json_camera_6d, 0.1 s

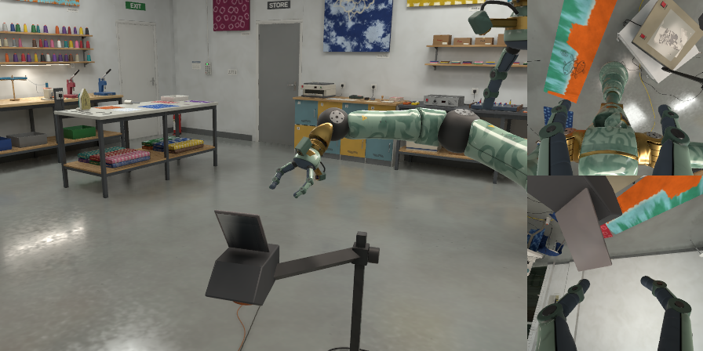R 41 26 902, -58 75 -33, 69 23 -69, 51, tips 0 -31 97, 0 31 97. L 261 -70 486, 0 97 25, -19 -24 95, 83, tips 0 50 96, 0 -49 97. Camera 1505, 1 -97 -25
{"right": {"position": [0.041, 0.026, 0.902], "rotation": [0.437, 0.623, 0.649, 0.689, 0.231, -0.687], "gripper": 0.051, "thumb": [0.000, -0.031, 0.097], "index": [0.000, 0.031, 0.097]}, "left": {"position": [0.261, -0.070, 0.486], "rotation": [-0.981, 0.043, -0.187, -0.191, -0.241, 0.951], "gripper": 0.083, "thumb": [0.000, 0.050, 0.096], "index": [0.000, -0.049, 0.097]}}

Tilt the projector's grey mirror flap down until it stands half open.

{"right": {"position": [0.028, 0.039, 0.908], "rotation": [0.365, 0.668, 0.648, 0.696, 0.267, -0.667], "gripper": 0.051, "thumb": [0.000, -0.031, 0.096], "index": [0.000, 0.030, 0.097]}, "left": {"position": [0.261, -0.070, 0.486], "rotation": [-0.981, 0.042, -0.187, -0.191, -0.242, 0.951], "gripper": 0.083, "thumb": [0.000, 0.050, 0.096], "index": [0.000, -0.049, 0.097]}}
